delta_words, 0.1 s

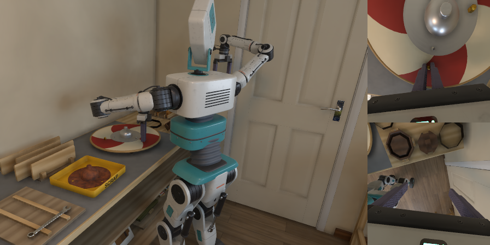R 271 325 1762, 0 100 0, 74 0 67, 128. L -206 644 1428, 0 100 0, 10 0 100, 12. Base. Camera 684, 2 35 94, 100 -5 0

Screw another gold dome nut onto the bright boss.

L left 5 up 15 away 2 ccw 12 close 12 B500500500
